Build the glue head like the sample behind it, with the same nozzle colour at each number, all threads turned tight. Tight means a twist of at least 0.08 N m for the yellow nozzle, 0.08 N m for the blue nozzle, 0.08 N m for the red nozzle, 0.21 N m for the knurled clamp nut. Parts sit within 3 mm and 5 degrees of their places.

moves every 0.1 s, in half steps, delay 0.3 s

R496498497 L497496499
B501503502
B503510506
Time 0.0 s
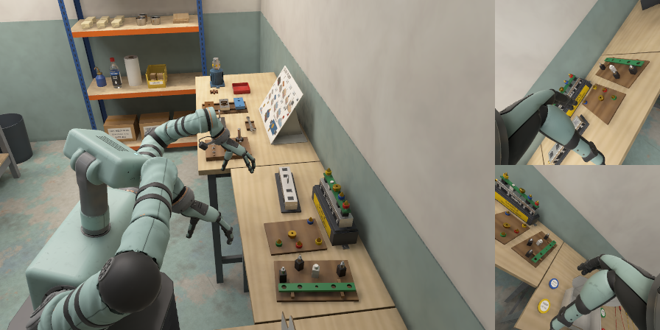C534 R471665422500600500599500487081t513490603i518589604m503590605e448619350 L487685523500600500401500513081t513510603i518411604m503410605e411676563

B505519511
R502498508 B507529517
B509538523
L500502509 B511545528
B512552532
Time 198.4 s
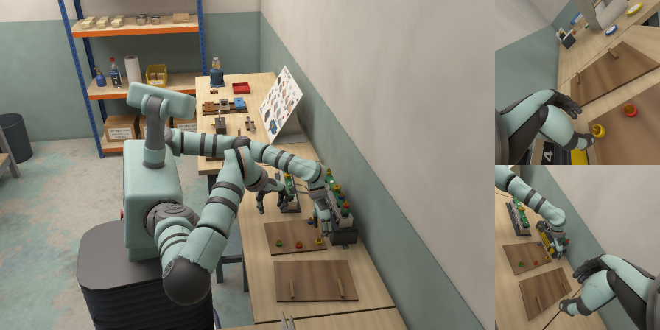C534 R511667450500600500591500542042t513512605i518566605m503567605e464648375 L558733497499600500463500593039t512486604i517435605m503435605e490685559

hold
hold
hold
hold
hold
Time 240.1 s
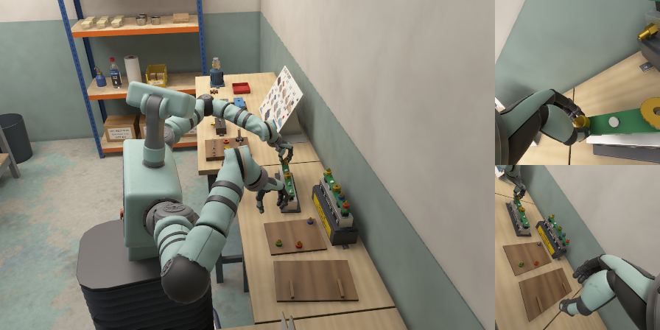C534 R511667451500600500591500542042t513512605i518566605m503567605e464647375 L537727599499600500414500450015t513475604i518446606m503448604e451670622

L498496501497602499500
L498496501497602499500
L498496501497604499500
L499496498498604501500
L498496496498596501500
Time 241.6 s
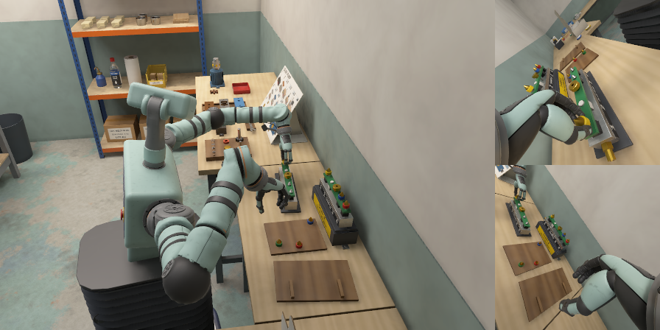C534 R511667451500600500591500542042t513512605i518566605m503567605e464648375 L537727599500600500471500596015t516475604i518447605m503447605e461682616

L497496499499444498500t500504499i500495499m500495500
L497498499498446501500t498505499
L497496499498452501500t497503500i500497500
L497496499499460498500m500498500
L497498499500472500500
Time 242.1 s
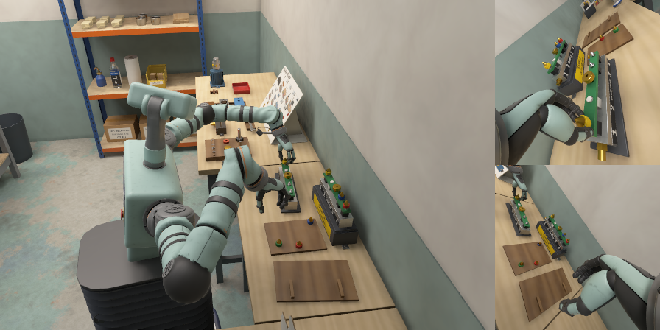C534 R511667451500600500591500542042t513512605i518566605m503567605e464648375 L537727600500600500430500571022t516478605i518443605m503444605e450680623

L497498499500484500500t499500500m501499501
hold
L497496499500498500500
hold
hold
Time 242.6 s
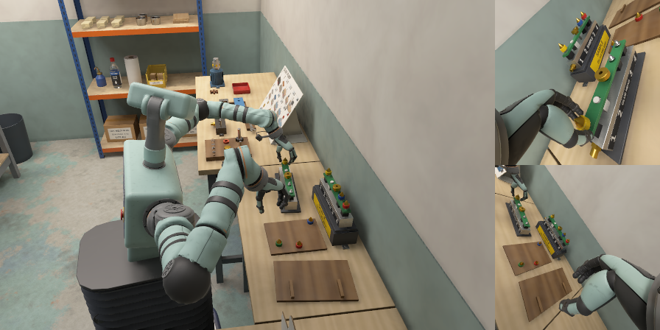C534 R511667451500600500591500542042t513512605i518566605m503567605e464648375 L537727600500600500411500545029t513481604i518440605m503440605e445676626

Lt500497500i500503500m500503500
L498496501500502500500t500495500i500505500m500506500
Li500505500
L499498498500502500500t500496500i500506500m500506500
Lt500496500i500501500m500506500
L497496499500504500500t500501500m500506500
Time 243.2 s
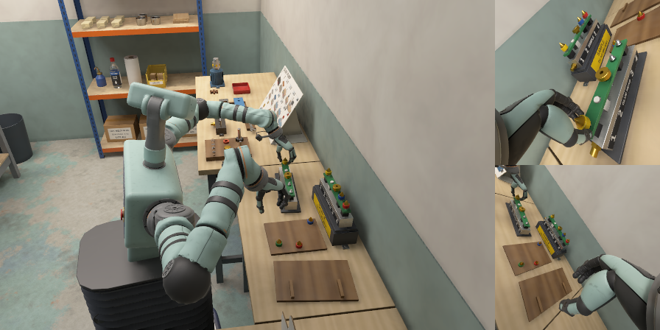C534 R511667451500600500591500542042t513512605i518566605m503567605e464648375 L537727600500600500410500544022t513478604i518443605m504444606e445676626

L497496499502512499500t500495499i500505499m500502499
L497498499502522499500t501485495i499512496m500504497
L496498500500540500500t501484495m500504497
L497496499500558500500t501483494i499511496m500506497
L498496501500564500500t500482494i500513496
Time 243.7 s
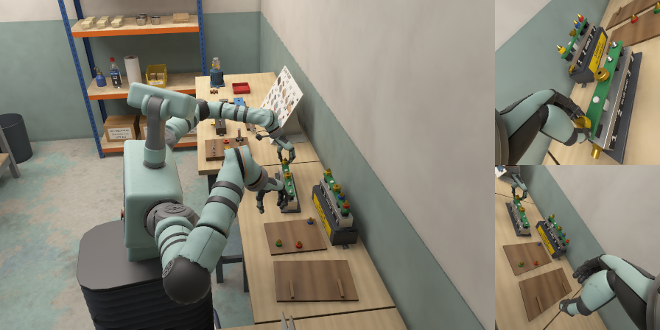C534 R511667451500600500591500542042t513512605i518566605m503567605e464648375 L537727599500600500414500551017t513477605i518446605m504448606e446677625

L497496499500564500500e547514469
L496496497500564500500i500515495
L496496497500560500500t497482493i499517494m500505498
L496496497500538500500t497479492i499519493
Lt496477490i499520492m501506497
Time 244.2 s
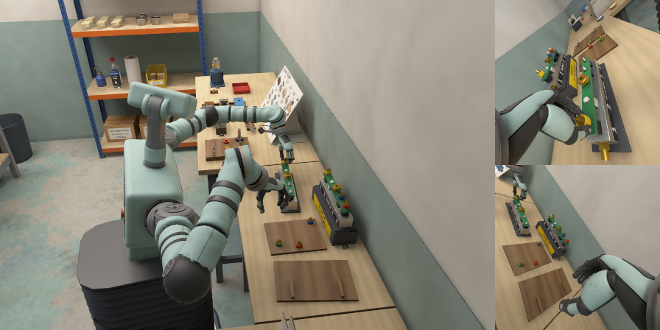C534 R511667451500600500591500542042t513512605i518566605m503567605e464648375 L537727600500600500453500588014t516474604i518445606m503450605e454682621

Lt495477490m501505498
hold
L496496500500500500500t494477490i501520492
hold
hold
Lt493477490
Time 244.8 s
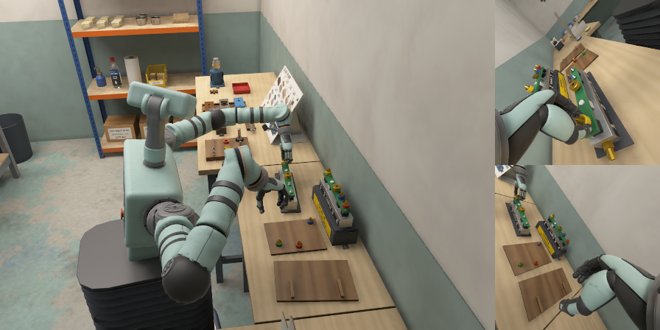C534 R511667451500600500591500542042t513512605i518566605m503567605e464647375 L537727600500600499474501596013t518473604i516446605m503451604e462683615

L497496499500500500500
hold
Lt492478490
hold
Lt494479491i497518493
Lt496490497i498509498m501503499
L495496498503502501500t501500500i501500500m500499500
L495494498t500501500i501500500
L496492497t500501500i501499500m500498500
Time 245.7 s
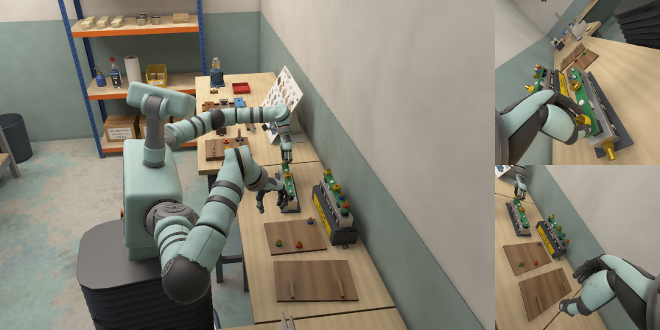C534 R511667451500600500591500542042t513512605i518566605m503567605e464647375 L537727600500600499473501596012t517473604i519446606m503451605e461683615

L496478495t499502500i500498500m500498500
L497460493t500503500i500497500m500497500
L505452469500502500500t498508500i499493500m500489500
L513458434t497507500i498495499m500490500
L519474407500502500500t496505500m501493500
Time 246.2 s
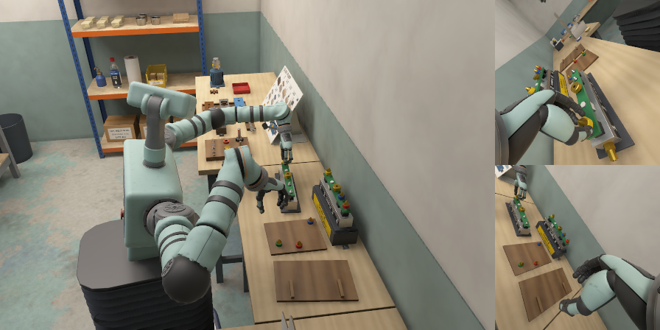C534 R511667451500600500591500542042t513512605i518566605m503567605e464647375 L537724599500600500474500597018t517476604i520444606m503448605e461682616

L523496397
L522512395
L522518395499502498500e538508463
L523520397
L521520398499502498500
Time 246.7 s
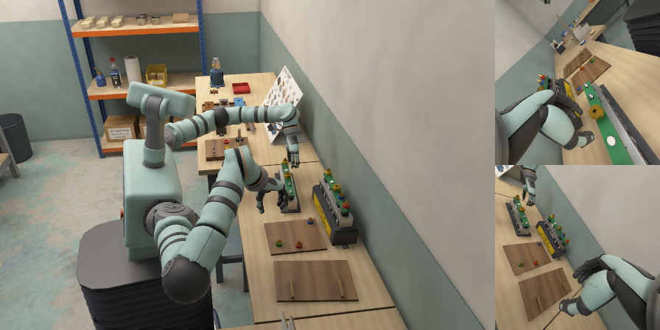C534 R511667451500600500591500542042t513512605i518566605m503567605e464647375 L542718578500600500475500597033t514483604i518438605m504438605e467679611

L520520396498502501500
L523520397498502501500
L523520397499502498500
L521522398
L518524410499502498500
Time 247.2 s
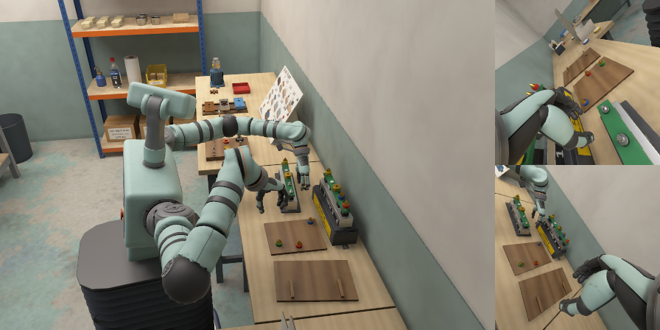C534 R511667451500600500591500542042t513512605i518566605m503567605e464648375 L549725549499600500477500597033t513484604i518438605m504438605e477682599

L513524432
L507522459e514506458
L501520484
L497514499
L497506504
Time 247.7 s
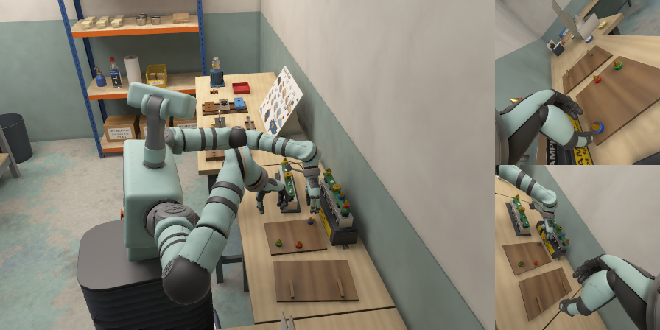C534 R511667450500600500591500542042t513512605i518566605m503567605e464648375 L554732525499600500479500598033t513484604i518438605m504438605e486686580

L497500504
L496498502
L496498502
hold
hold
hold
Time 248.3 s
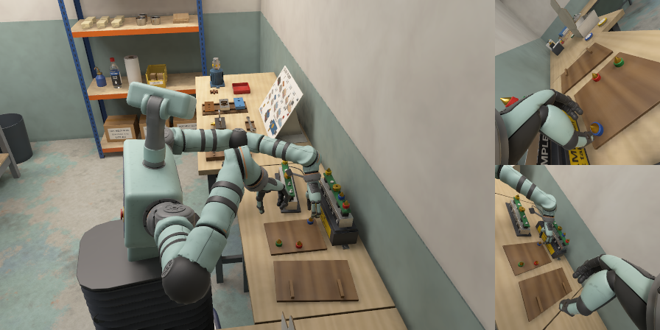C534 R511667450500600500591500542042t513512605i518566605m503567605e464647375 L555735524500600500479500598033t513484604i518438605m504438605e486688578

hold
L496516500
L496536500
L498540501
L498534501
L496520500
L496506502
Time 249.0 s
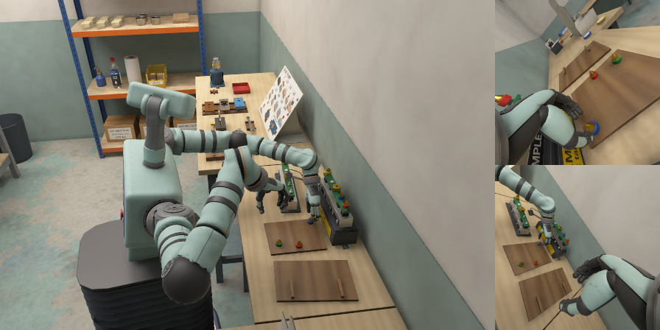C534 R511667450500600500591500542042t513512605i518566605m503567605e464648375 L555740524500600500479500598033t513484604i518438605m504438605e486690578

L496500502
hold
hold
Lt499495500i499505500m500505500
Lt499490500i499510500m500510500
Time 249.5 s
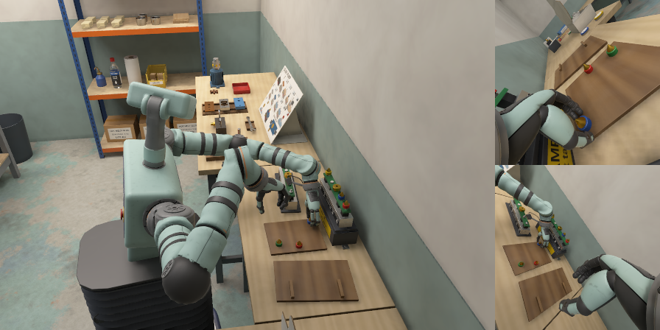C534 R511667450500600500591500542042t513512605i518566605m503567605e464647375 L555745524500600500479500598033t513484604i518438605m504438605e486693576

Lt500496500i500502500m500501500
Li500501500m500501500
Lm500504500
Lt500497500i500504500m500503500
Lt500492499i500506499m500503499
Lt500496500i500504500m500502500
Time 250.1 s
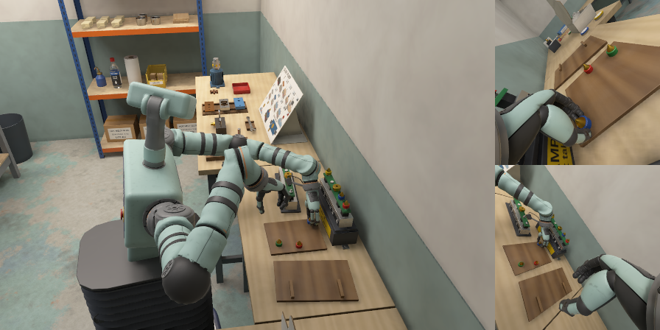C534 R511667451500600500591500542042t513512605i518566605m503567605e464647375 L555745524500600500479500598023t513478604i518443605m504442605e486693576

Lt500499500i500501500m500501500
Lt501496499i500504499m500502500
Lt501493498i500505498m500502499
hold
L496486502500496500500t501492498i499506498m500503499
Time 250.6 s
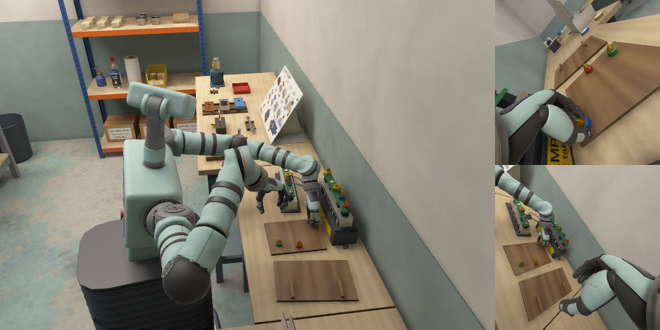C534 R511667450500600500591500542042t513512605i518566605m503567605e464647375 L555745524500600500479500598018t512476605i518445606m504447605e486693576

L495466503500490500500
L492452511500472500500
L490448520500448500500
L485452529500432500500e476440573
L479456536500426500500e475428565
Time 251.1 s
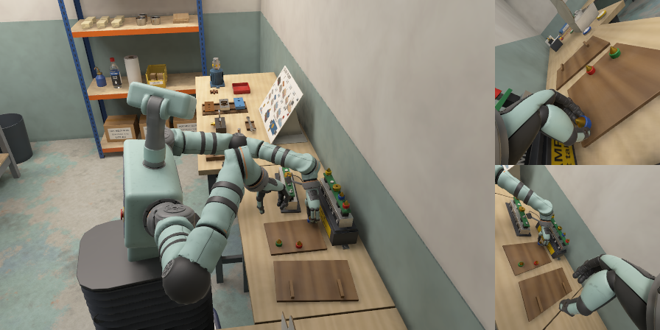C534 R511667450500600500591500542042t513512605i518566605m503567605e464648375 L555742524500600500475500597016t512475604i518446605m504448605e486692578

L478460539500422500500
L477464541498422501500
L478468543498424501500
L477470546498424501500
L478470548500422500500
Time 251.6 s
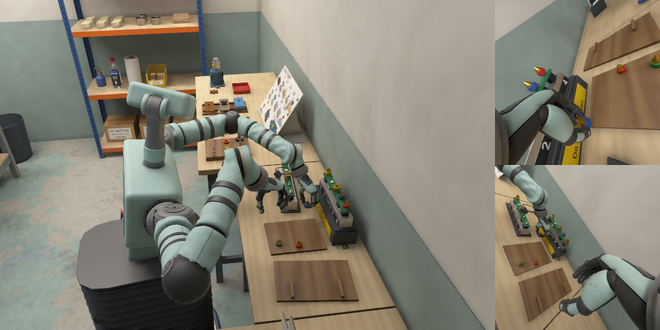C534 R511667451500600500591500542042t513512605i518566605m503567605e464647375 L551730532501600501423500564016t512475604i517446605m504449605e479675596

L478472548501422502500
L475474547501422502500
L476476549501422502500
L476476549501422502500
L476476549501422502500
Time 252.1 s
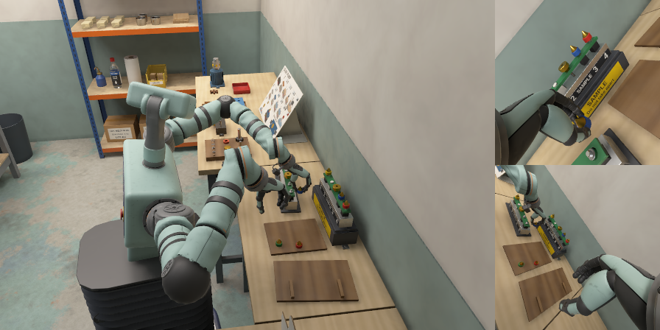C534 R511667451500600500591500542042t513512605i518566605m503567605e464647375 L545723545500600500400500497016t512475604i517446605m504449605e475661601

L479480545501432502500
L480488538501448502500
L486498526501466502500
L492510512
L496514502t502493498i500505499m500501500
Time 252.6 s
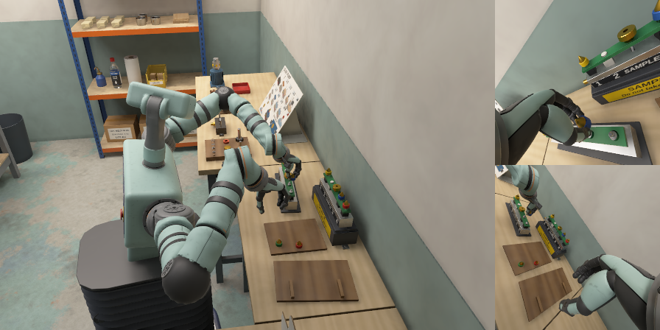C534 R511667451500600500591500542042t513512605i518566605m503567605e464647375 L539717558500600500426500433016t512475604i517446605m504449605e474651597

L498510501t502495499
hold
Lt501495499
Li500505499
hold
